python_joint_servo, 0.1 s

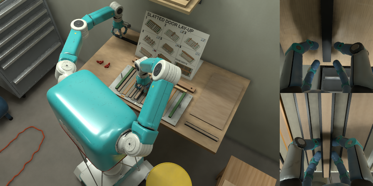R joints 131 15 -117 95 -48 47 19, 378 38 843, 1 0 -100, -51 -86 -1, 27, tips 0 -20 122, 20 0 122, 0 20 122, -20 0 122. L joints 78 63 -72 50 -86 86 -116, 584 496 835, 1 0 -100, -49 -87 0, 45, tips 0 29 123, 29 0 123, 0 -29 123, -30 0 123. Torso joints 333. Base. Camera -163 -552 2005, 36 41 -84, 73 -69 -3
right.servo_j([2.290, 0.262, -2.037, 1.662, -0.835, 0.825, 0.338])
right.gripper.move(0.027)
right.move_thumb(0.000, -0.020, 0.122)
right.move_index(0.020, 0.000, 0.122)
right.move_middle(0.000, 0.020, 0.122)
right.move_ring(-0.020, 0.000, 0.122)
left.servo_j([1.357, 1.091, -1.253, 0.870, -1.494, 1.497, -2.028])
left.gripper.move(0.045)
left.move_thumb(0.000, 0.029, 0.123)
left.move_index(0.029, 0.000, 0.123)
left.move_middle(0.000, -0.029, 0.123)
left.move_ring(-0.030, 0.000, 0.123)
torso.move(0.333)
base.move(0.000, 0.000, 0.000)

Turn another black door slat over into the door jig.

right.servo_j([2.277, 0.252, -2.045, 1.650, -0.842, 0.815, 0.338])
right.gripper.move(0.012)
right.move_thumb(0.000, -0.008, 0.116)
right.move_index(0.002, -0.002, 0.113)
right.move_middle(-0.001, 0.003, 0.113)
right.move_ring(-0.002, -0.002, 0.113)
left.servo_j([1.328, 1.078, -1.254, 0.861, -1.498, 1.465, -2.033])
left.move_index(0.030, 0.000, 0.123)
left.move_ring(-0.029, 0.000, 0.123)
